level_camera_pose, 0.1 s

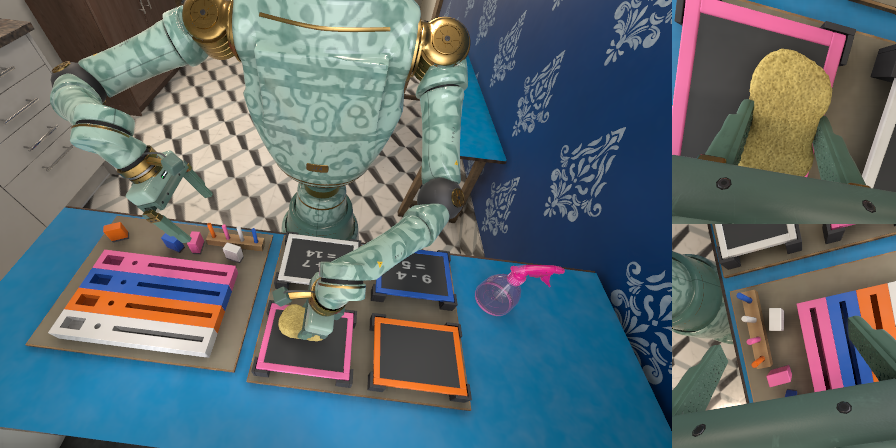R -258 506 406, 42 91 -3, -10 1 -99, 110. L -21 653 242, -30 95 2, 9 1 100, 52. Base. Camera 724, 5 79 61, 100 -7 0
R436626351542591497490501401110 L495663310470595502509501600052 B500500500

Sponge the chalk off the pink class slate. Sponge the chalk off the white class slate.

R436626352 L495661313471596503510500600050
